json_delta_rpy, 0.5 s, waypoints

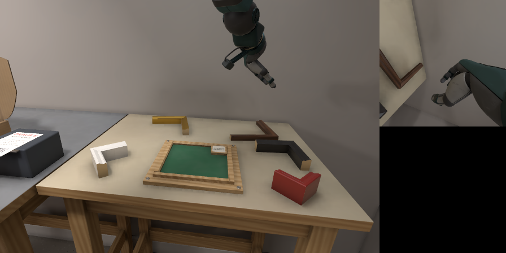R 786 -334 191, 22 -65 -73, 95 33 0, 23, tips 15 21 124, 15 73 125, 6 44 74. Camera 98 -302 296, 89 28 -36, 31 -95 2

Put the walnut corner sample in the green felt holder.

{"arm": {"position": {"x": 0.3, "y": 0.0, "z": -128.9}, "rotation": {"roll": 0.0, "pitch": 0.0, "yaw": 0.1}, "thumb": {"thumb_x": 0.1, "thumb_y": -0.2, "thumb_z": 0.8}, "index": {"index_x": -0.1, "index_y": 0.0, "index_z": 0.0}, "middle": {"middle_x": 0.0, "middle_y": 0.0, "middle_z": 0.1}}}
